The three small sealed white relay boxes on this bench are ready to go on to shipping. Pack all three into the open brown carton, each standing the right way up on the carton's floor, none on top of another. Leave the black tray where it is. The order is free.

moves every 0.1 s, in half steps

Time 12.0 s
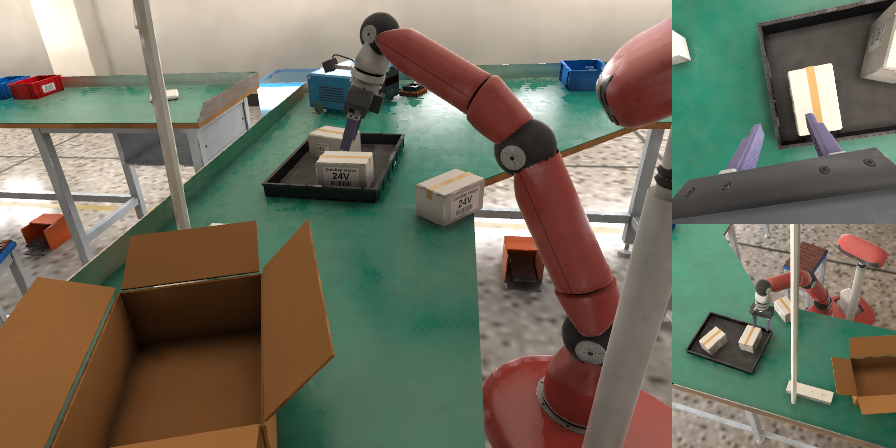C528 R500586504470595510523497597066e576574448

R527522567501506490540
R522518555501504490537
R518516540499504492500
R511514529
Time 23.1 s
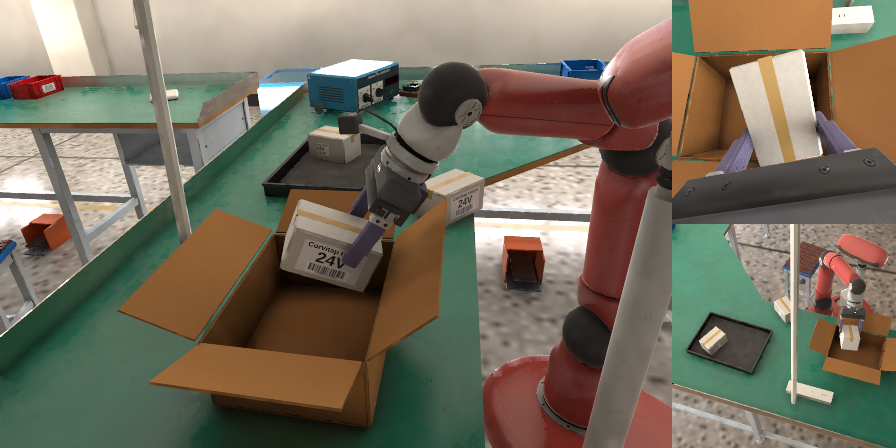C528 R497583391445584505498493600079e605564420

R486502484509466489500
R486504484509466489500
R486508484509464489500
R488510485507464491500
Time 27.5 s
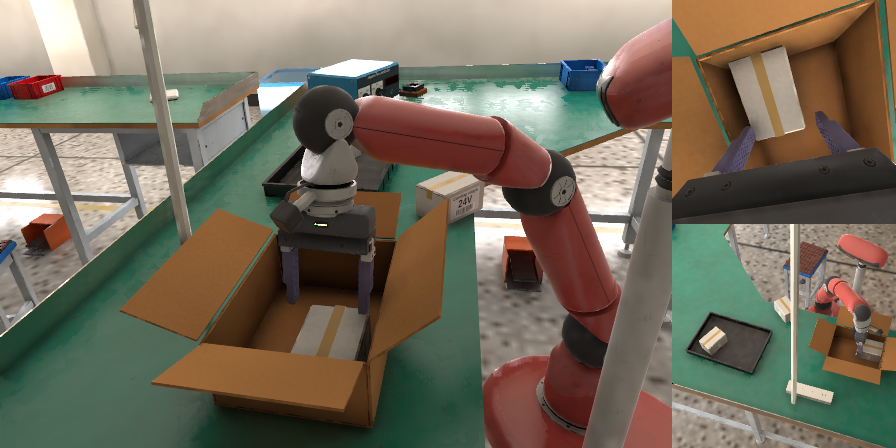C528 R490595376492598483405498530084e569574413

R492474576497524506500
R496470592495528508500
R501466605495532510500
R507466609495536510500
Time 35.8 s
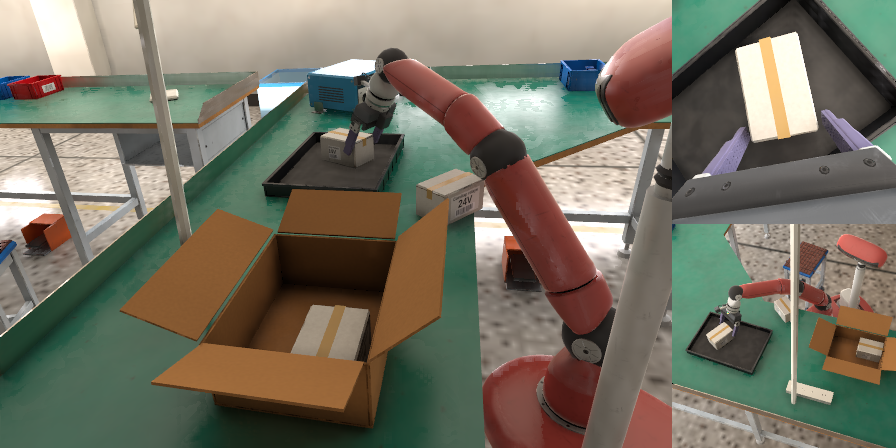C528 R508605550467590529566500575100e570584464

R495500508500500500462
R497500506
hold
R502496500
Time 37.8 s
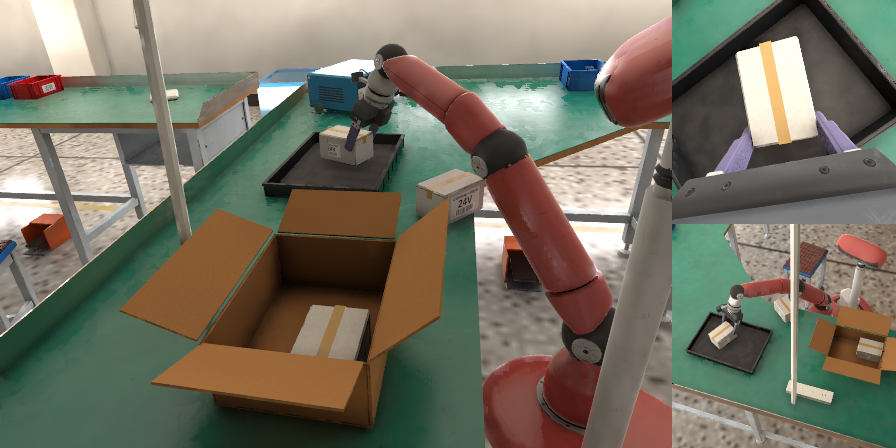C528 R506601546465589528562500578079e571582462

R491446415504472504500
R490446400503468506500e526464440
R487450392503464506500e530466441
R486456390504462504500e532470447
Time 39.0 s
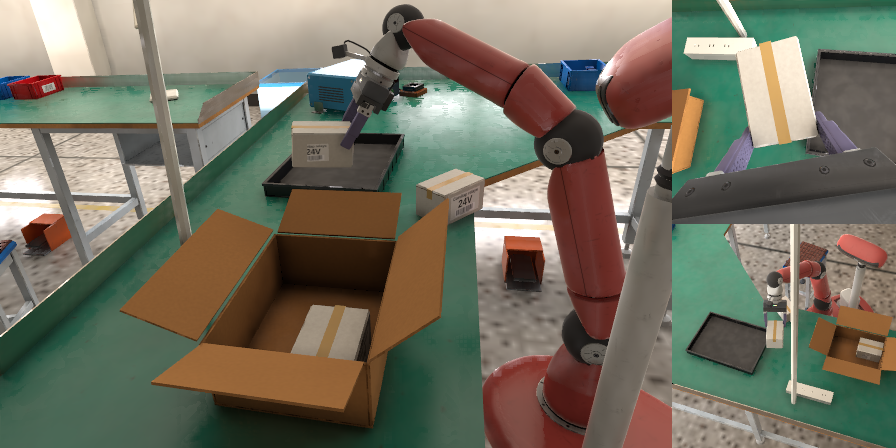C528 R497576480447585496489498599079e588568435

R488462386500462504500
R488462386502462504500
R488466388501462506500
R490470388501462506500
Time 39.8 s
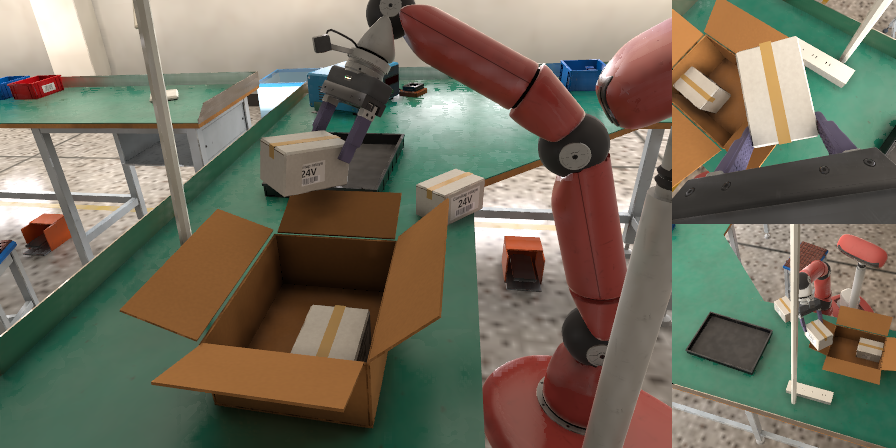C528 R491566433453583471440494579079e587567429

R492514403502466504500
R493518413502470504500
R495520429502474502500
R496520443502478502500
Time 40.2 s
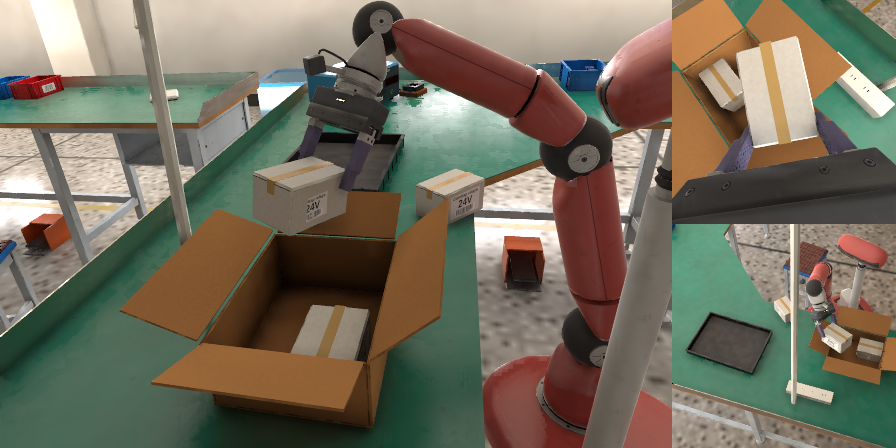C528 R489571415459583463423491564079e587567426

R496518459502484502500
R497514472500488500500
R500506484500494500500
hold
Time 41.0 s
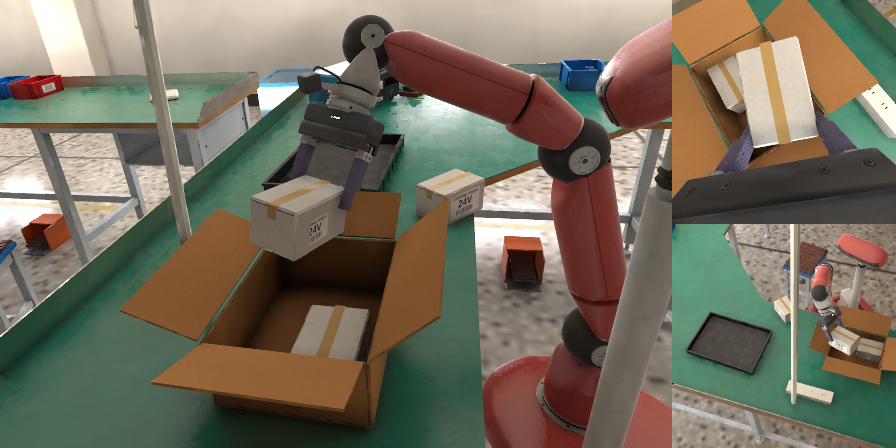C528 R488574408463584460418491556079e586567425

R497520476500486502500
R491536471502482500500
R488546477504482498500
R486548484504486498500
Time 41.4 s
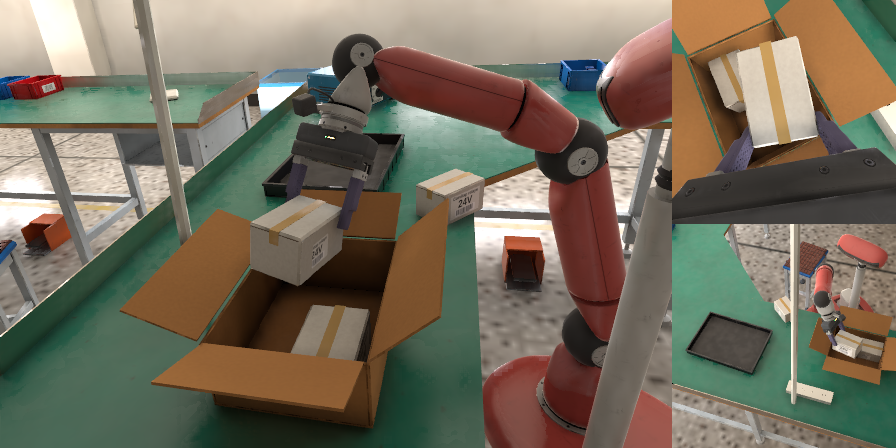C528 R486581403468585457412490546079e584568425

R485544488502490498500
R487538489502492498500
R487534487502492496500
R488530483502492496500
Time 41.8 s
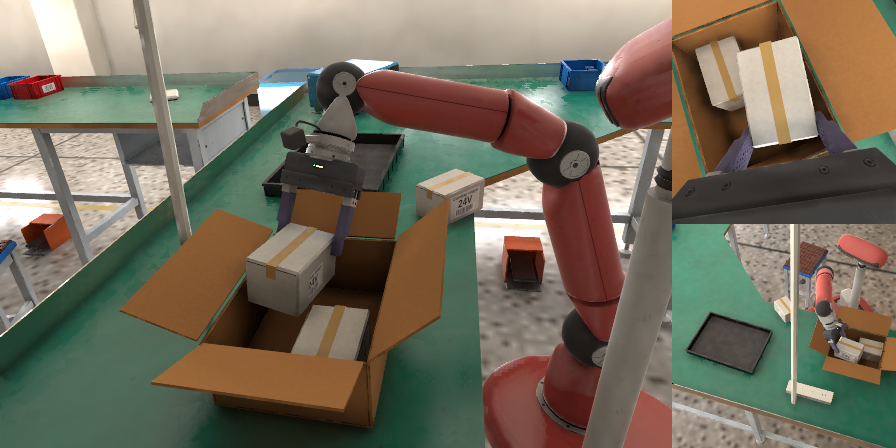C528 R482591401473586458409491540079e581569425

R488532481502492496500
R490528477500492498500e477508488
R491526475500492496500e475508487
R493522473500492496500
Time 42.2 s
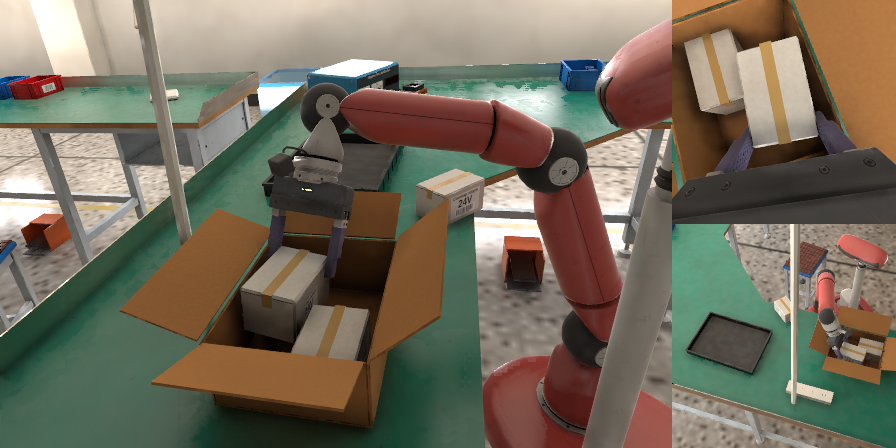C528 R479597396478588458406493534079e576570423

R492518477500492496500
R494514477500494496500
R494510477500494496500
R496510477500494498500
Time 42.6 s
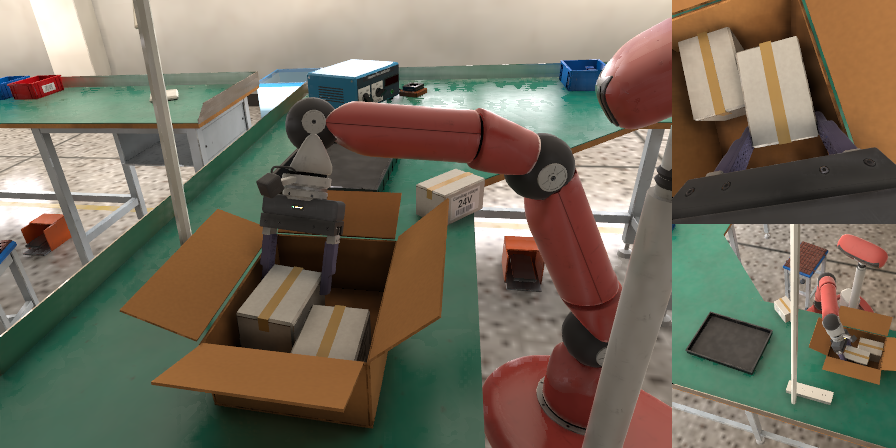C528 R477601391484589458405496530079e571572422

R498510478498492498500
R498510478498492496500
R496510479498494496500
R498508482500496498500
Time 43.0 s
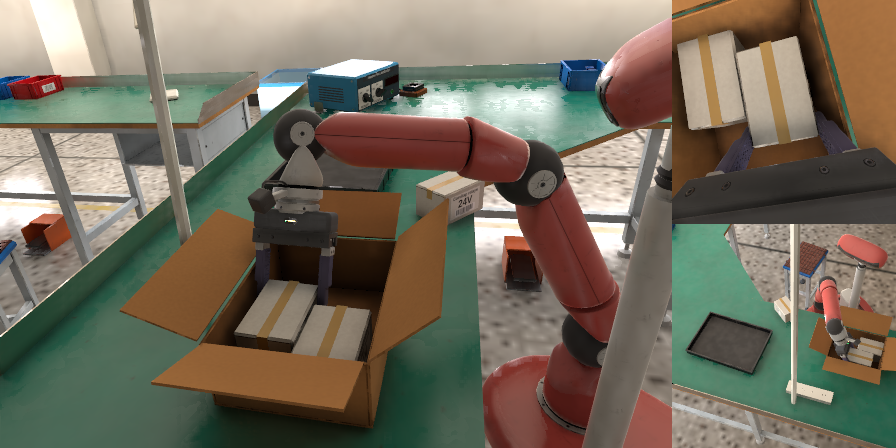C528 R476604387488590457403499525079e567574421

R499504486500496498500
hold
R502498496498498500500
hold
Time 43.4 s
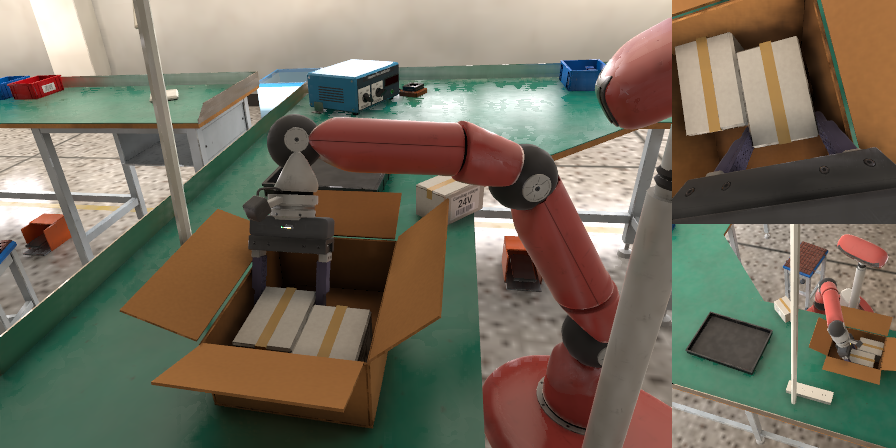C528 R476605385490590457403500523079e566575420

hold
R504500498500500500510
R504500498500500500505
hold
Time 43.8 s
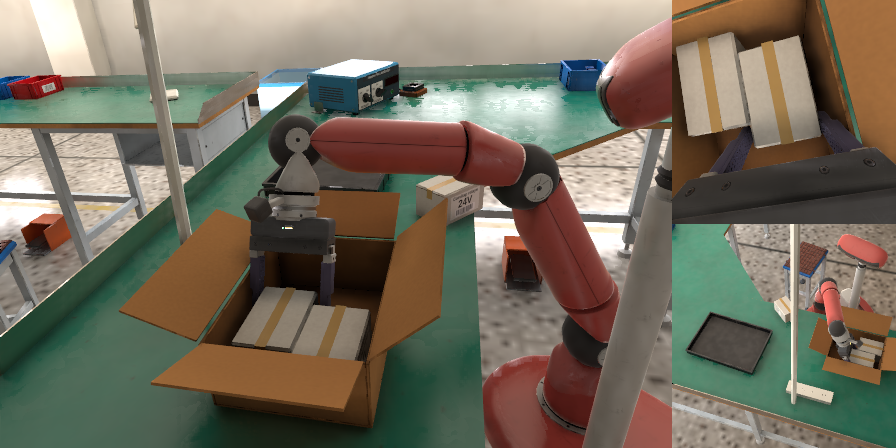C528 R476605385490590458403500523084e566575420

hold
R502492504
R503480508
R505472513
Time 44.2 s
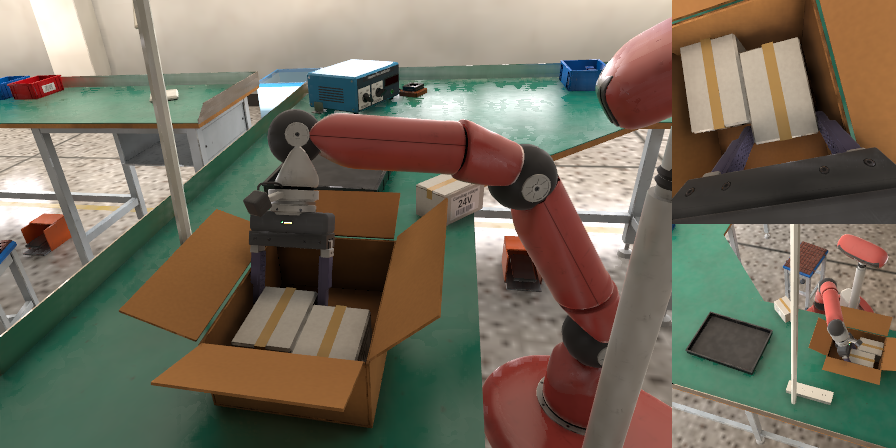C528 R476603386490590457403500523084e565575420

R504470515
R506470515
R508470515
R514472518500502500500
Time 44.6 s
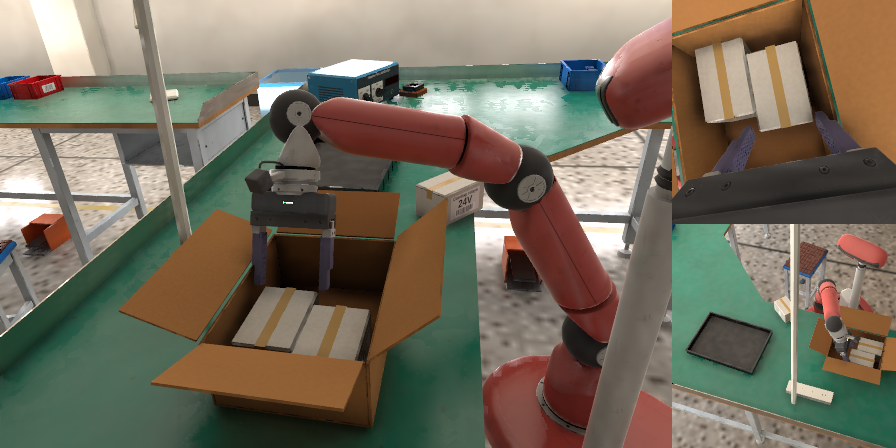C528 R477597389490590457403500523084e564576421

R526476525502504500500
R540476536504508498500
R555470552508514497500
R562464565508516497500
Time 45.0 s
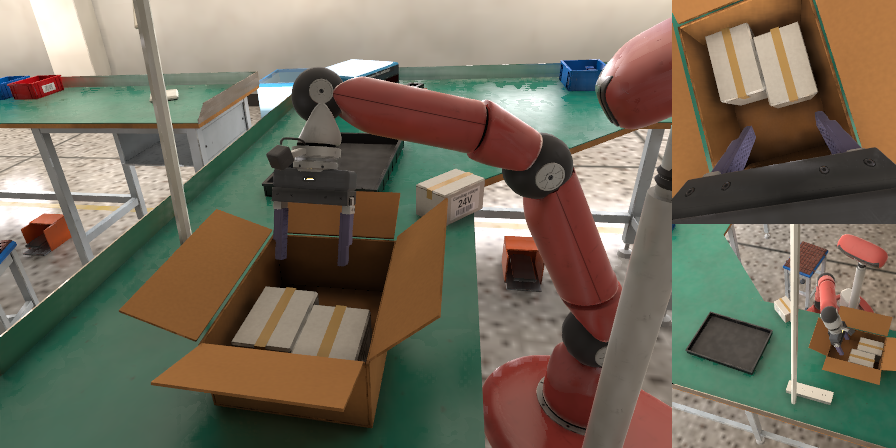C528 R486592398488592462405501530084e572572423

R565462569508516497500
R565464571508518497500
R563464569511518495500
R561468569511516495500
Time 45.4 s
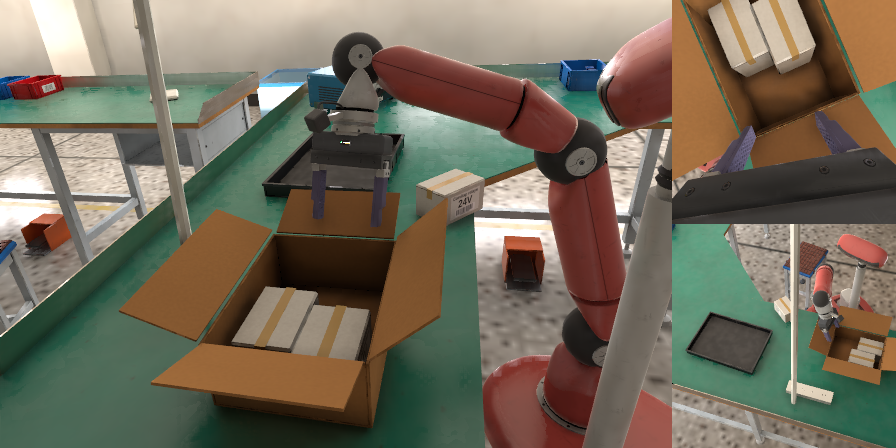C528 R499584412486594469409501542084e584568425

R557472568509516495500
R556478564506514497500
R550484558506512497500
R546492557506512497500
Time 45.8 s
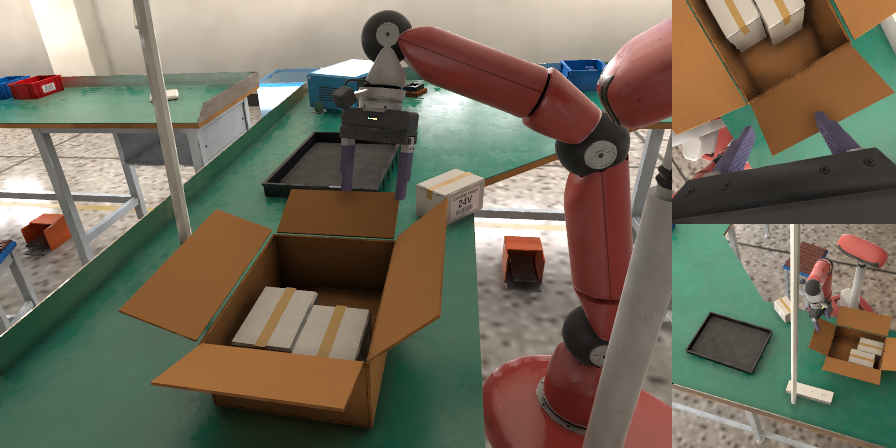C528 R509580425486596475414501551084e592566426

R550498562509514495500
R557502570509516493500
R566504577509518493500
R571508586509520493526
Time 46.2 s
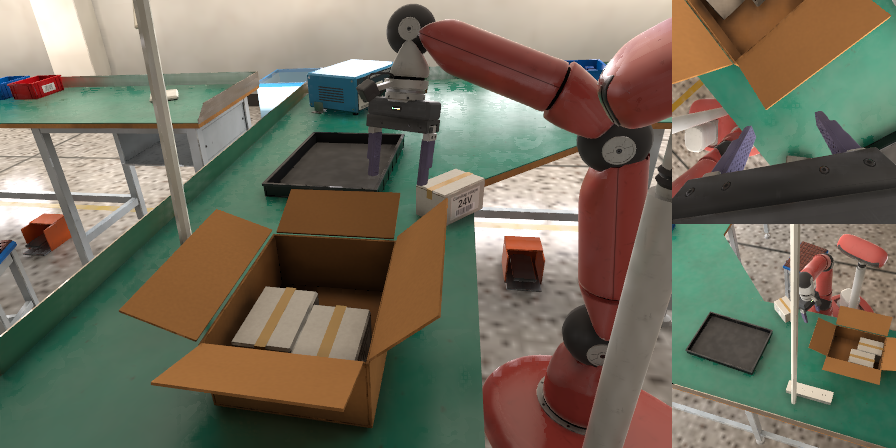C528 R521581441487597482421501561084e600565425

R575512586509520493500
R573514586509520493500
R573516586509520493500
R570518584509520493500
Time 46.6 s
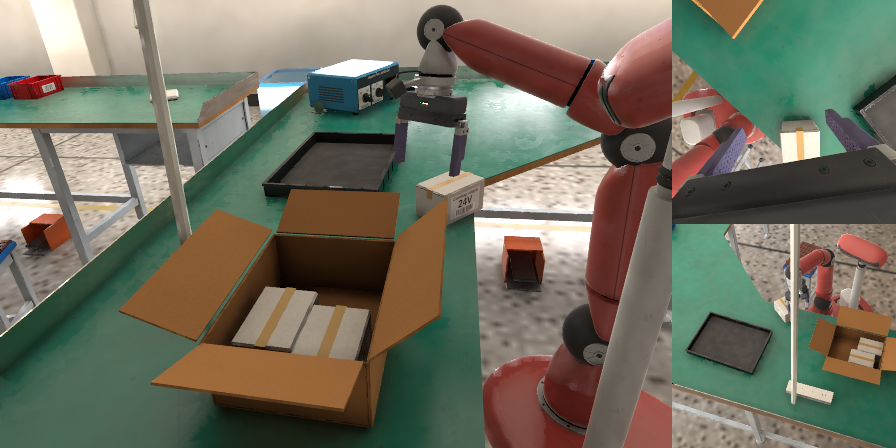C528 R536585459490599489431501572110e609564424

R564522577509518493500
R555522566509514495500
R545524553507512495500
R534522540504510496500
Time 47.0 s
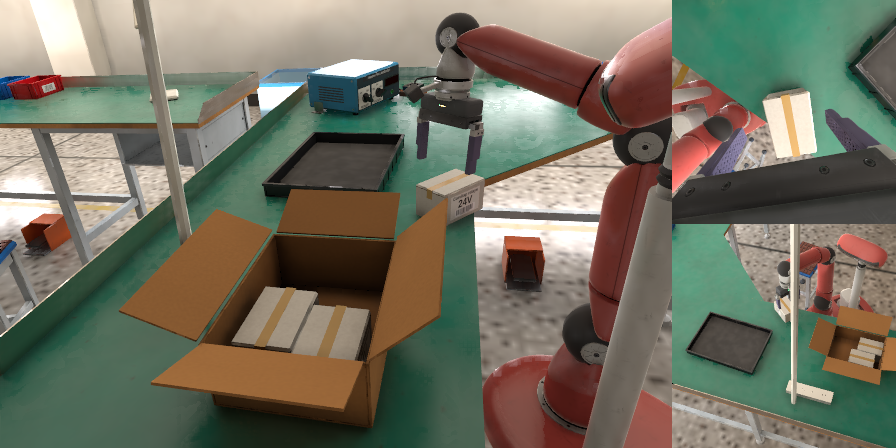C528 R547590471493600494438500579110e613564423

R525518529502508496500
R518510518502504498500
R509504507
hold
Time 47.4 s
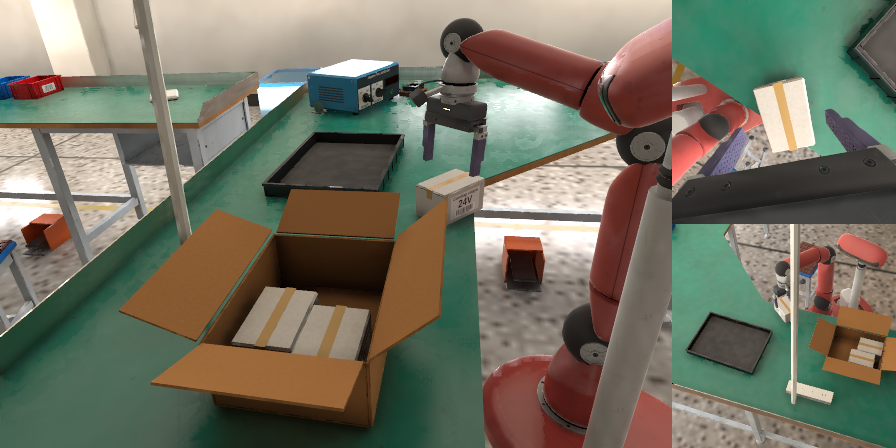C528 R550592474494600496441500580110e614564423

hold
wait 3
R500502502
hold
hold
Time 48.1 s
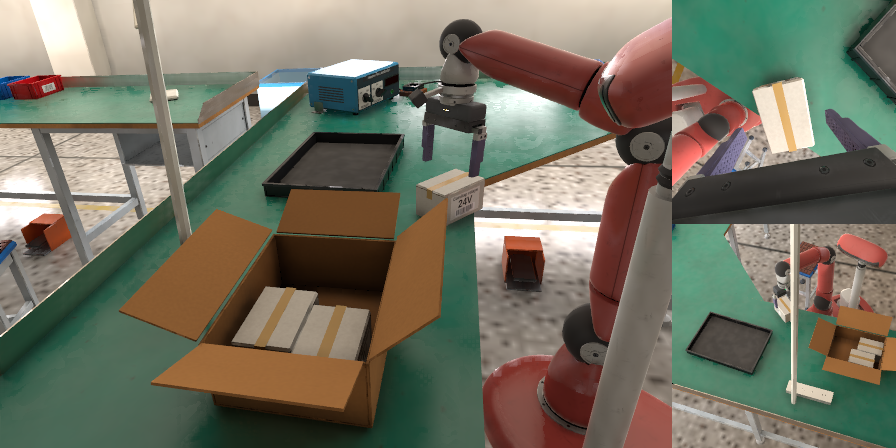C528 R549592475494600496440500580110e614564423

hold
R500520498
R500542498
R498554498e518502498
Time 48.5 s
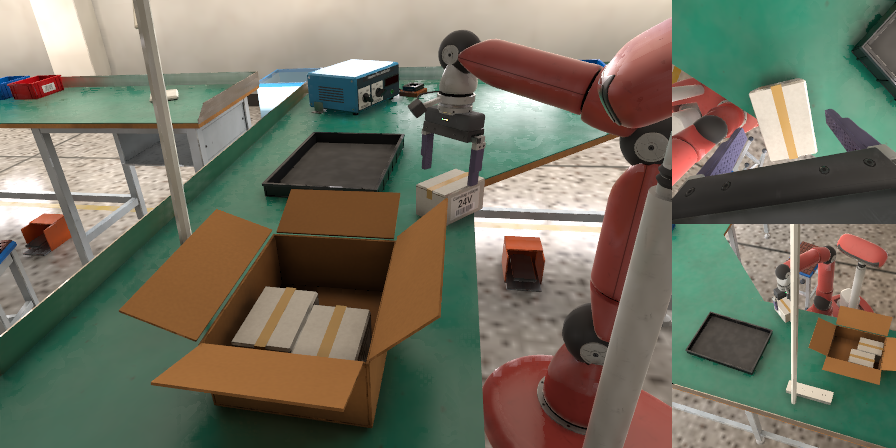C528 R549598474494600496440500580110e615564422

R498552498
R498542498
R502530500
R502516500
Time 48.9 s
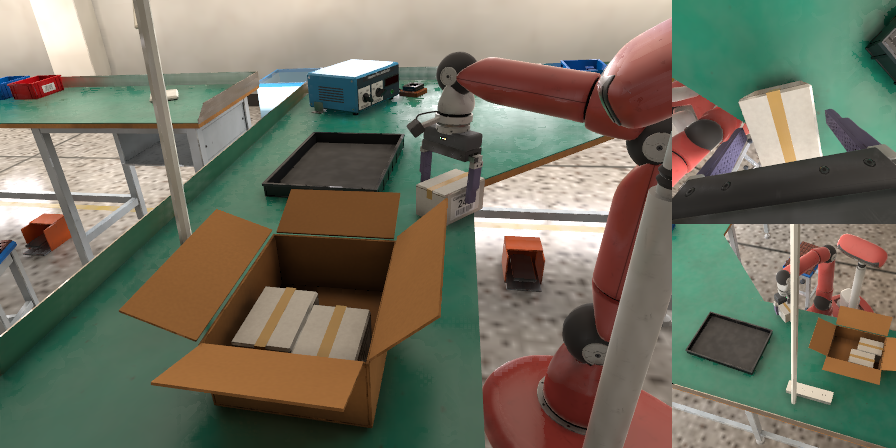C528 R548606474494600496440500580110e617565422

hold
hold
R502498500500500500460
R502500500500500500460
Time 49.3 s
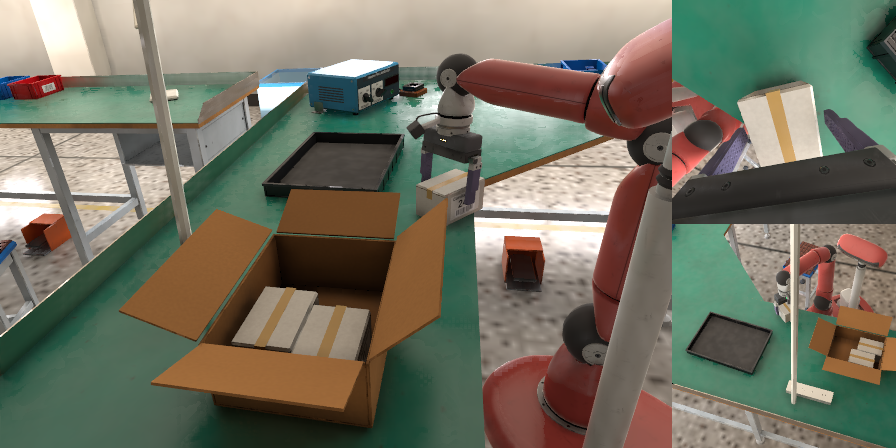C528 R548607474494600496440500580099e617565422

R502500500500500500460
R502500500500500500470
hold
hold
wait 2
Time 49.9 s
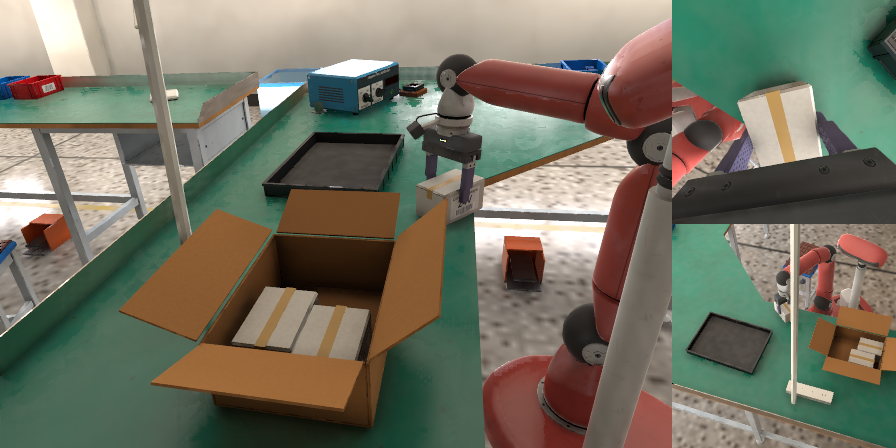C528 R548607474494600496440500580079e617565422

R497486492500504500500
R492472483500508502500
R483454472500510504500
R478440465497514506500
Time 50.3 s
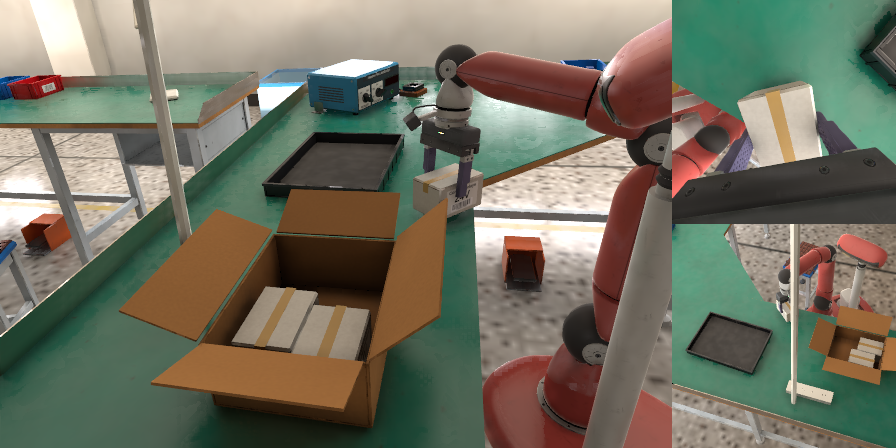C528 R546600470492600496445499584079e617565422

R467428454497520506500
R461422448497524508500
R456420443497524510500
R454420443497524510500
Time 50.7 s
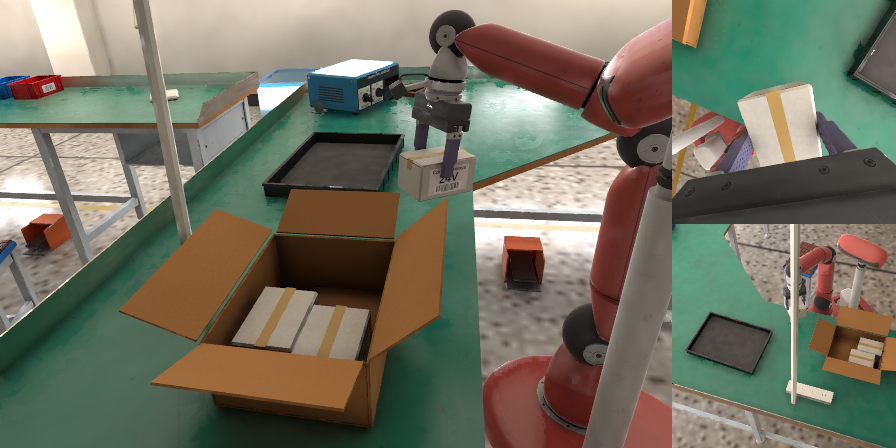C528 R537585459486599496460498592079e614564422

R452424439497524508500
R450428436495526510500
R451438434495524510500
R449448430497524508500
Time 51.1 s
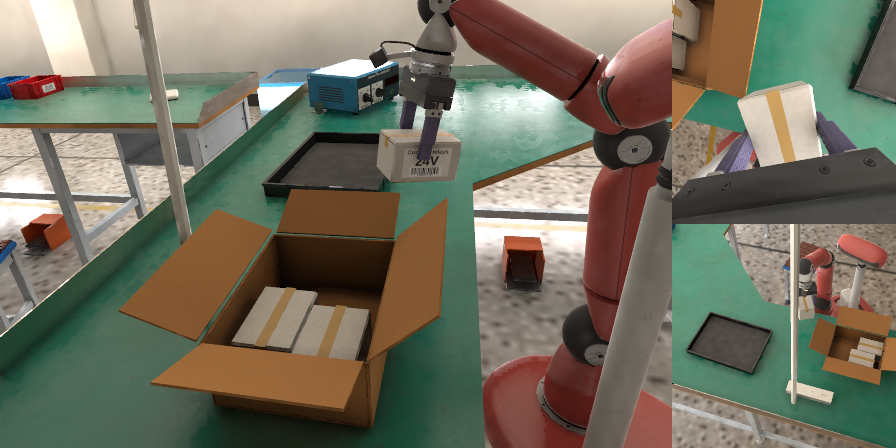C528 R526571446480598496477499597079e606564424

R446462422497524508500
R445472416497524508500
R445480414495522506500
R445486412495522506500
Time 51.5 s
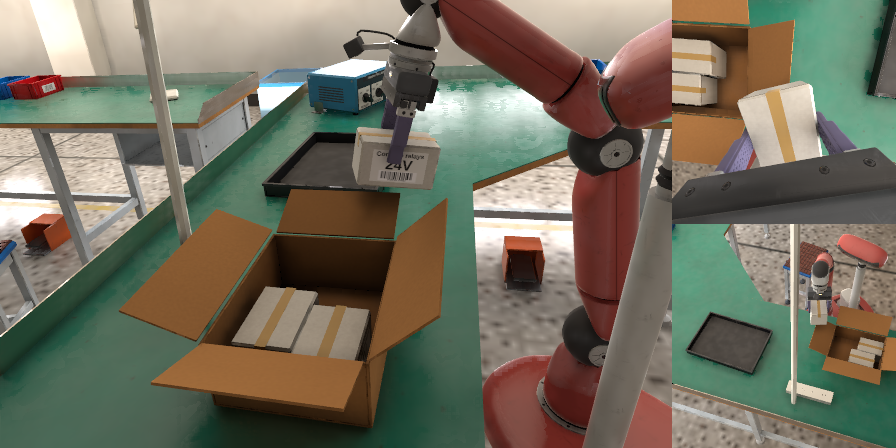C528 R514566429475597498494500600079e596565424

R445496412496522504500
R447502412498520504500
R448512418498518502500
R453518427496516502500
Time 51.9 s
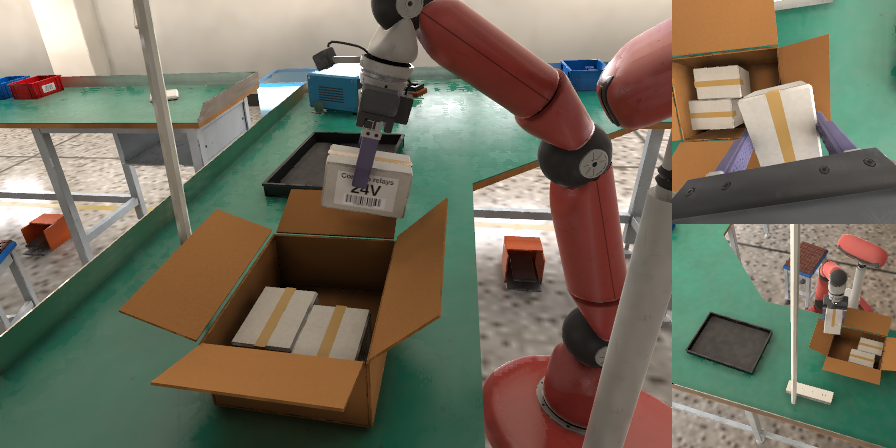C528 R502568411473596500509502600079e584568422

R462522440496514500500
R469522452498512498500
R476520465500510498500
R483516474500506498500
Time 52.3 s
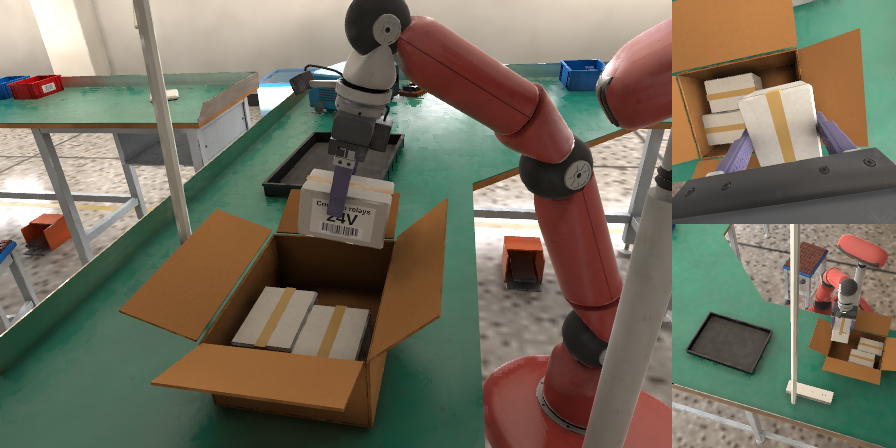C528 R495573402475597502517503598079e576570418

R493506487
hold
hold
hold
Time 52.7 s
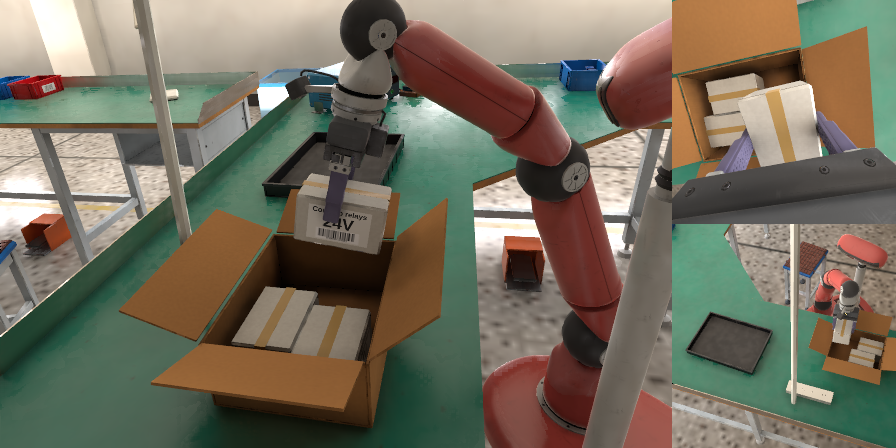C528 R494573401475597502518503598079e575571417

hold
hold
R504498500
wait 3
R493514489500506498500
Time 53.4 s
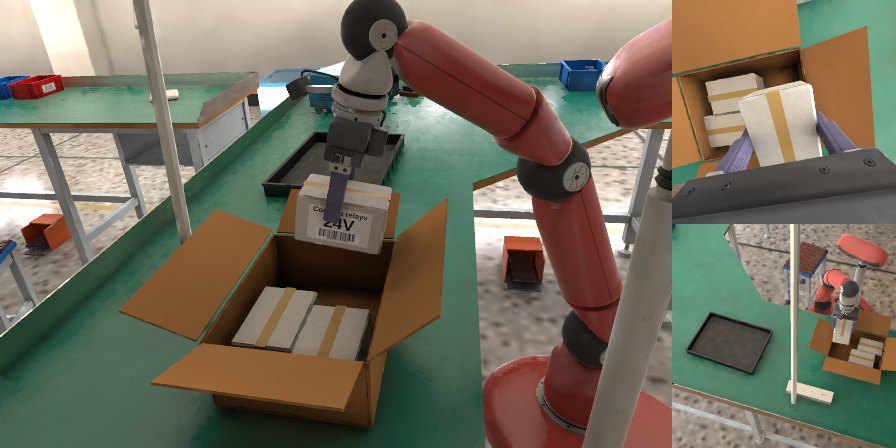C528 R495573401475597502518503598079e575571417

R482532480501508494500
R480550482503508490500
R489556493503508488500
R498556500501506488500
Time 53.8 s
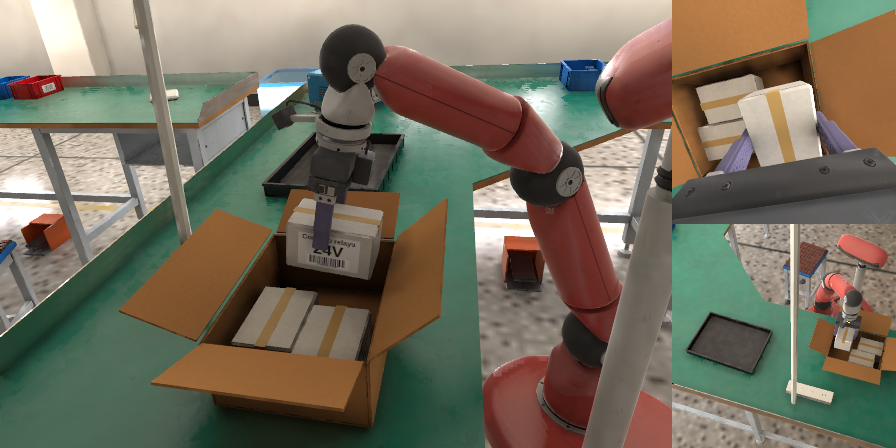C528 R491583398481598504524500597079e573572416

R504550502499502490500
R508548501499500492500
R510546497499498494500
R511544495499498494500
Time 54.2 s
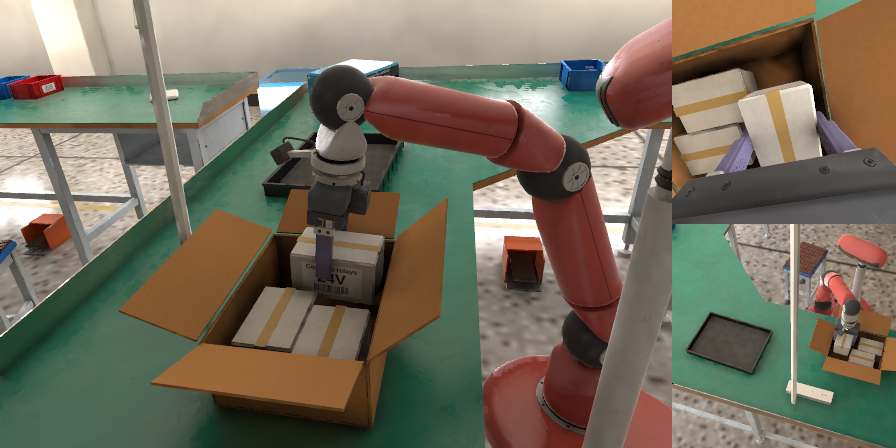C528 R492594397488599504524499597079e576571418

R510542497499498494500
R510540497499498494500
R510536497498498496500
R510528499498500498500
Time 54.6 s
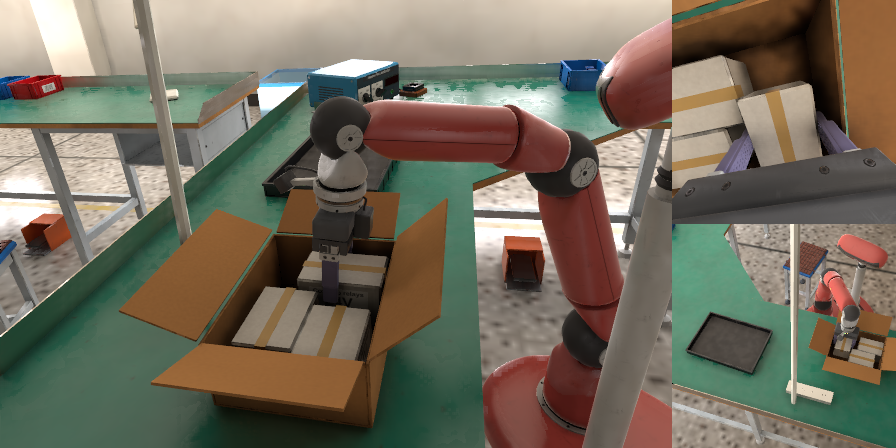C528 R493603397492600503523499597079e579570418

R508518501498500498500
R506508501
hold
R502500500
hold
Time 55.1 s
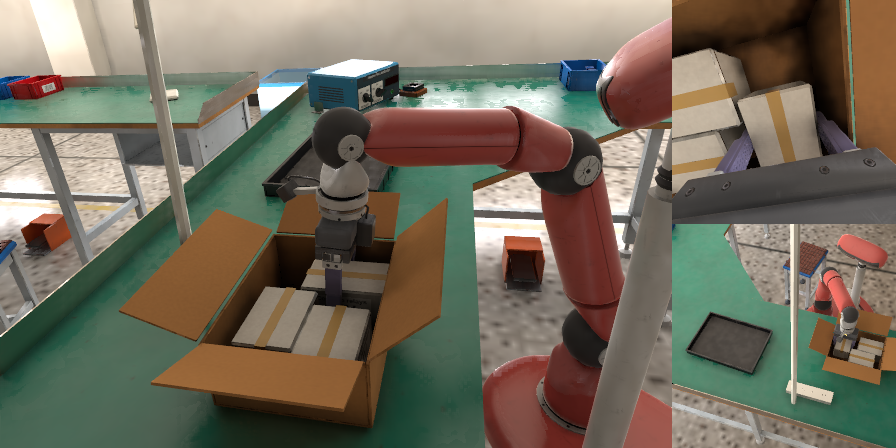C528 R494606397493600502523500597079e580569419

R502502500500500500510
R502502500500500500505
R502498500
R502486502
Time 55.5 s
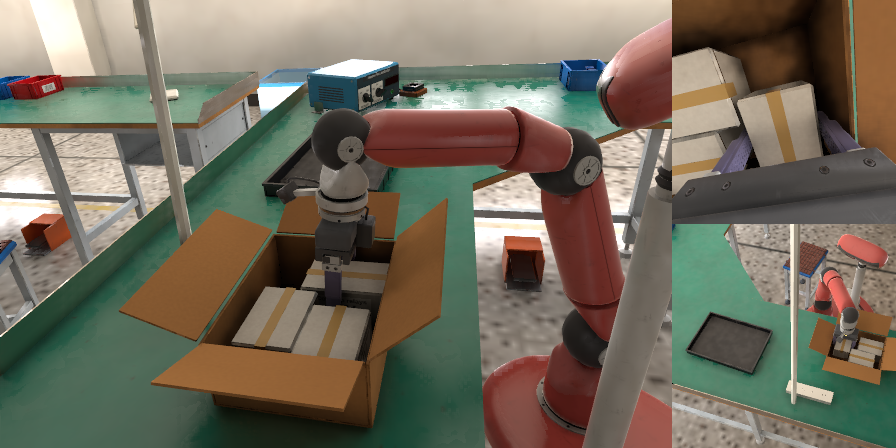C528 R494606397493600502523500597084e580569419

R504472500
R504466500
R504466498
R507468495500498502500
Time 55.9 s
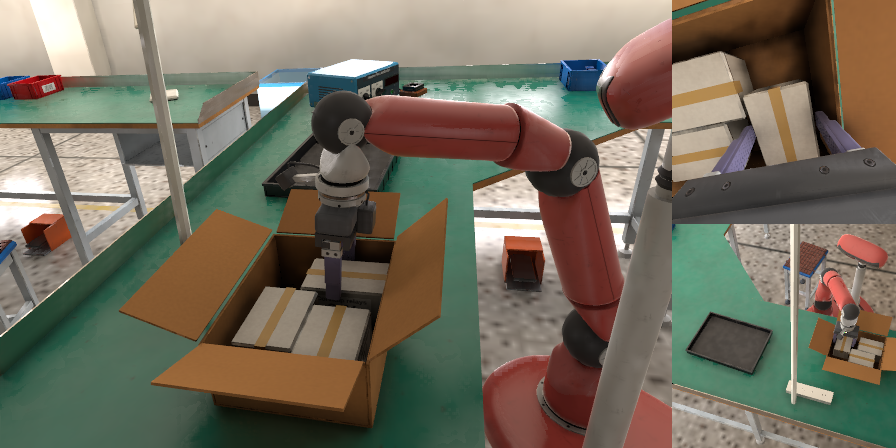C528 R494600397493600502523500597084e578570418

R511468491499494506500
R519464488497492512500
R527458489494490515500
R535456496492486517500
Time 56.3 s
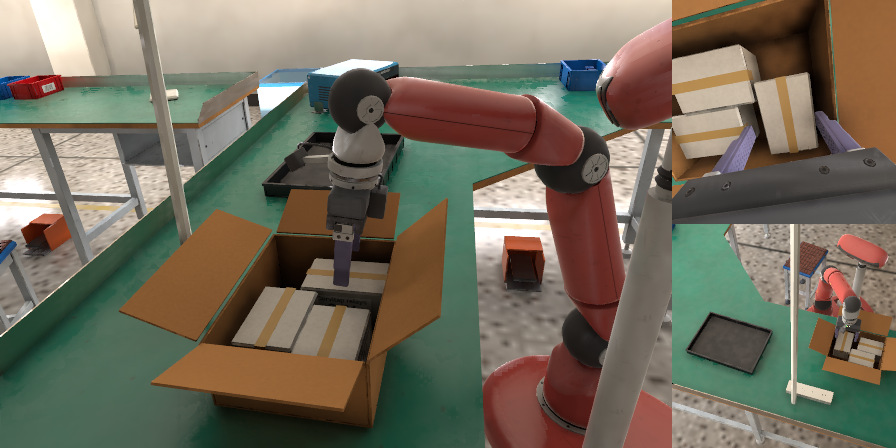C528 R498593395486599499518503598084e583568419

R542456506492484519500
R548454519492484523500
R555450530491482525500
R562448539491480527500
